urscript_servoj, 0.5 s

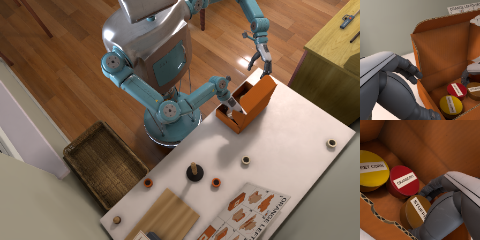R joints 71 -1 -92 82 27 -84 89, 492 72 820, -2 -2 -100, 100 -3 -2, 65, tips 14 8 124, 21 89 125, 4 88 125. L joints 13 74 -17 118 87 -33 24, 466 268 953, 5 -59 -80, -98 13 -16, 69, tips 15 -6 125, 21 -90 125, 4 -89 125. Torso joints 293. Base. Camera 796 -459 2021, -37 24 -90, 72 69 -11
servoj([1.2376, -0.0128, -1.6054, 1.4296, 0.4741, -1.4742, 1.5504]) # right
rq_move(81) # right
set_thumb([0.014, 0.008, 0.124]) # right
set_index([0.021, 0.089, 0.125]) # right
set_middle([0.004, 0.088, 0.125]) # right
servoj([0.2326, 1.2955, -0.2896, 2.0523, 1.5182, -0.5687, 0.4211]) # left
rq_move(72) # left
set_thumb([0.015, -0.006, 0.125]) # left
set_index([0.021, -0.090, 0.125]) # left
set_middle([0.004, -0.089, 0.125]) # left
set_torso([0.293])
set_base([0.000, 0.000, 0.0000])

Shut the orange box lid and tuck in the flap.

servoj([1.3367, 0.0945, -1.5170, 1.7609, 0.5595, -1.6179, 1.5572]) # right
rq_move(63) # right
set_thumb([0.015, 0.004, 0.124]) # right
set_index([0.021, 0.091, 0.125]) # right
set_middle([0.004, 0.090, 0.125]) # right
servoj([0.4089, 1.1552, -0.1874, 1.8185, 1.8966, -0.9052, -0.4688]) # left
rq_move(29) # left
set_thumb([0.015, 0.004, 0.125]) # left
set_index([0.021, -0.096, 0.126]) # left
set_middle([0.004, -0.097, 0.125]) # left
set_base([0.000, 0.000, -0.0001])
